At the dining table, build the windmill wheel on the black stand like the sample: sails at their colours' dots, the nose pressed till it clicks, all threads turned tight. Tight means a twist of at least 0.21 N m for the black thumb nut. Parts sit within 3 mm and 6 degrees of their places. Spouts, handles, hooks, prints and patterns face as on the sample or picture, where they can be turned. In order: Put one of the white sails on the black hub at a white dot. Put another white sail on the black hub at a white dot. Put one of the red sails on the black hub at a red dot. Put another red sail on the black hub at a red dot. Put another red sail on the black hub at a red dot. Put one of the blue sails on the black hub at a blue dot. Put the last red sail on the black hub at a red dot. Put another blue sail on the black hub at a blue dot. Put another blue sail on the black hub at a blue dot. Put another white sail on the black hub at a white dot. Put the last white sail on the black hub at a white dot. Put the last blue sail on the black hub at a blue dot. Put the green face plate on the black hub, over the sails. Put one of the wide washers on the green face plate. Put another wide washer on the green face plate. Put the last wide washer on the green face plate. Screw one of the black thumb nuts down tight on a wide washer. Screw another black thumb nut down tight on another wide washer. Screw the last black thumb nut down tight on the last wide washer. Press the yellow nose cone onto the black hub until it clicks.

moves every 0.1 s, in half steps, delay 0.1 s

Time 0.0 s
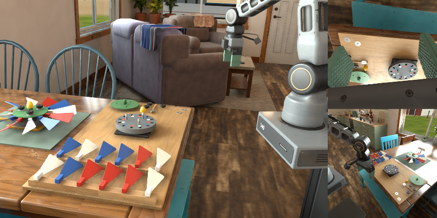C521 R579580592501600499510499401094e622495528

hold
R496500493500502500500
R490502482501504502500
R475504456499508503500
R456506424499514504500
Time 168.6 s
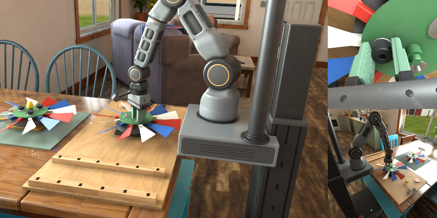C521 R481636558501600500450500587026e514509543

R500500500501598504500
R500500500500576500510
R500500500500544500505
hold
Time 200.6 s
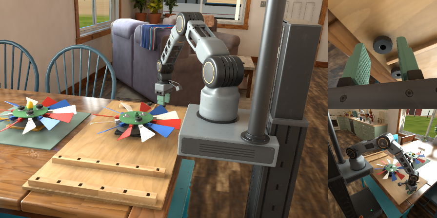C521 R508648645500600500448500415040e530538589

R498522501
R498526501500502500500
R498522501
R500512500501502502465
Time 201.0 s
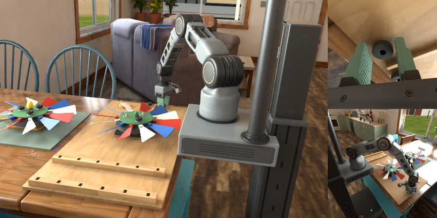C521 R508652645500600500447500415035e530541590

R500506500
R500500500500500500500
hold
R500494500
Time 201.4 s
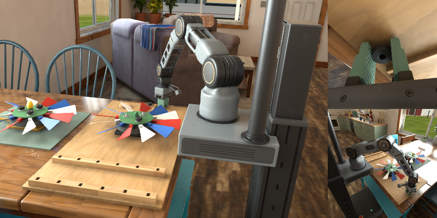C521 R508653645499600500446500416025e530542590

R500482500
R499454496500496500500
R496428487500486500500
R487410462500458500500
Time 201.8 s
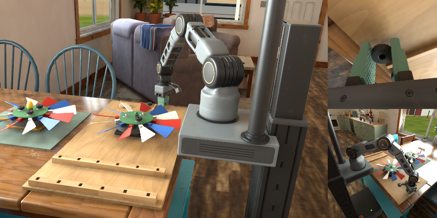C521 R508649645500600500447500415025e530539589

R479410437500428500500
R475432418499404498500
R471460406499392498500
R467482401499386498500
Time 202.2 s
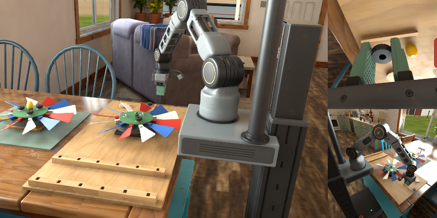C521 R504631633500600500492500400025e530523578

R467494401500386500500
R468500403500388500500
R468500403499388498500
R467500401499386498500
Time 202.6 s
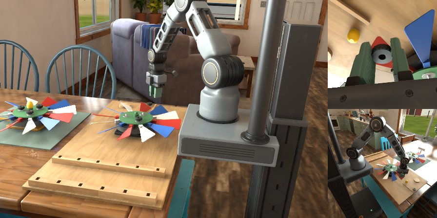C521 R497629612500600500569500427025e527514566

R467502401500386500500
R469506403498386501500
R471510406498390501500
R473514418500404500500
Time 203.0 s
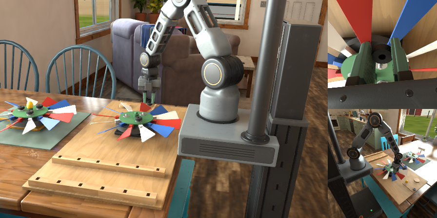C521 R490629591500600500600500503025e523510556

R477518432500422500500
R486514458500452500500
R495508485500480500500
hold
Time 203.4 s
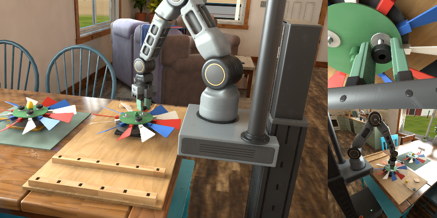C521 R485632577500600500583500556025e519509551

hold
hold
hold
R498504501
R498510501498500501500
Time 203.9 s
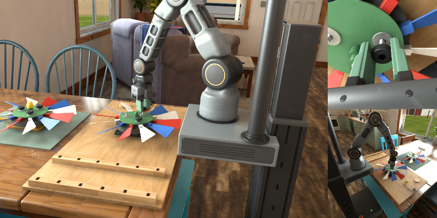C521 R485633577500600500581500558025e519509551

R498512501
R500510500
R500510500
R500510500
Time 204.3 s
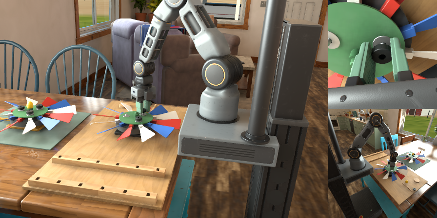C521 R485635577500600499581500558025e518510552

R500510500
hold
hold
R500500500
hold
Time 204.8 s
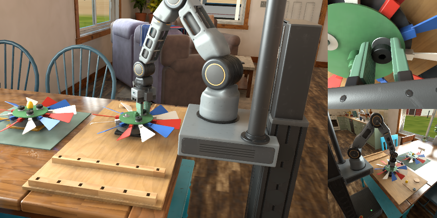C521 R485636577500600499581500558025e517511553

hold
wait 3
R498500501501528502500
R498502501501560502500
R498502501501590502500
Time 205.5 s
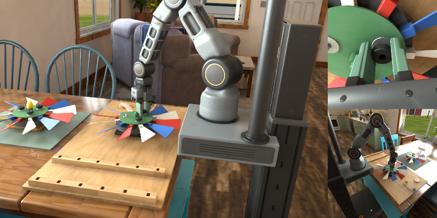C521 R485636577500600499589500547025e517511553

R498502501501608502500
R498502501501614502500
R498502501501616502500
R498502501501618502500
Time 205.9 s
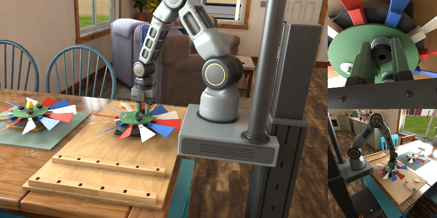C521 R485636577500600500596500471025e517511552

R498502501499618503500
R500502500499618503500
R500502500501616502500
R500502500501618502500
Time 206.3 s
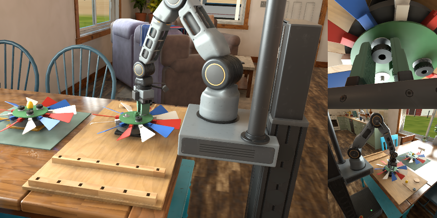C521 R485636577500600500530500404025e517511552

R500502500499618503500
R500502500499616503500
R500502500499616503500
R499502498499616503500
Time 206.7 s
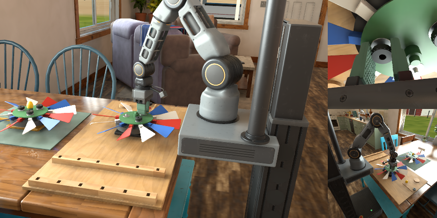C521 R485636577500600500456500410025e517511552

R499502498499616503500
R499502498499618503500
R499502498499618503500
R499502498499618503500
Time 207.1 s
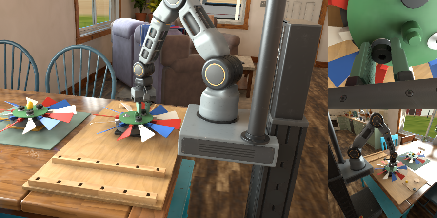C521 R485636577501600500403501475025e517511552

R499502498499616503500
R499502498499618503500
R499502498499618504500
R499502498501618502500
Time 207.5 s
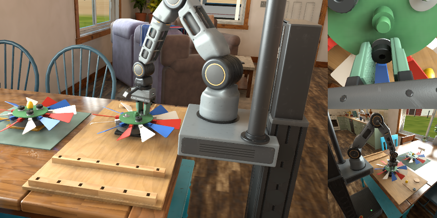C521 R485636577501600500418501557025e517511552

R499502498501618502500
R497502499499616503500
R497502499499614503500
R497502499501598502500
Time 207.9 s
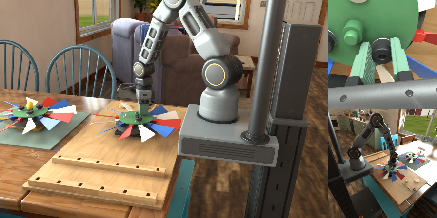C521 R485636577501600500490500600025e517511553

R497502499501576502510
R497502499501544502507
hold
hold
